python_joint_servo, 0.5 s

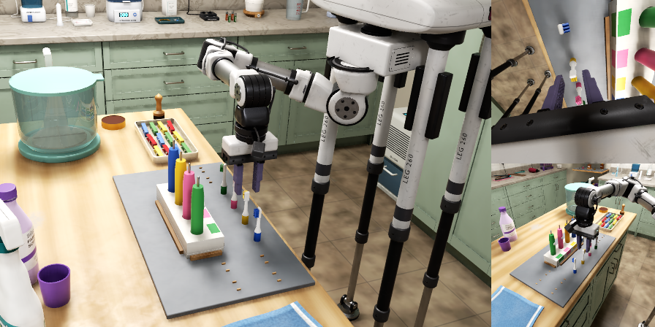R joints 51 102 -77 120 -73 94 -3, 634 78 103, 0 0 -100, 96 -27 0, 32. Torso joints 576. Camera 1312 873 692, -57 -68 -45, -78 62 6
arm.servo_j([0.889, 1.781, -1.352, 2.099, -1.276, 1.648, -0.052])
arm.gripper.move(0.032)
torso.move(0.576)

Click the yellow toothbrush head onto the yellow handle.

arm.servo_j([0.885, 1.705, -1.500, 2.150, -1.418, 1.559, -0.040])
